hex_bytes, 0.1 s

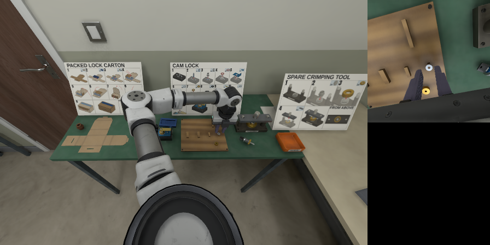R 190 588 440, -1 100 -1, 100 1 1, 24. Base. Head 0 50. Camera 636, 0 77 64, 100 0 0

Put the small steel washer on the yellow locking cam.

7FE800842800800800C73800800800800800
